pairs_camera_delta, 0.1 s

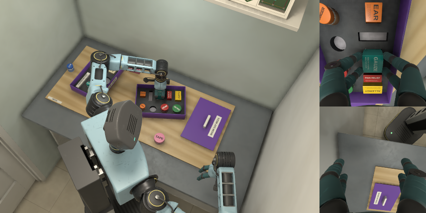R 241 319 1399, -3 51 86, -96 -25 11, 112, tips 19 -66 131, 19 66 131, -19 66 131, -19 -66 131. L 0 -79 1780, -4 52 86, 4 -85 52, 38, tips 19 27 131, 19 -27 130, -19 -27 131, -19 27 131. Base. Camera 1555, 3 -51 -86

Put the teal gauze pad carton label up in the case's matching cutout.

R: position x=+0 y=+0 z=+0 | L: position x=+0 y=+6 z=+11 rotation rx=+0.1 ry=+0.1 rz=-0.1 grip=-15 thumb thumb_x=+0 thumb_y=-8 thumb_z=-2 index index_x=+0 index_y=+12 index_z=-3 middle middle_x=+0 middle_y=+13 middle_z=-3 ring ring_x=+0 ring_y=-13 ring_z=-3 | base forward=+0 left=+0 turn_left=+0.0
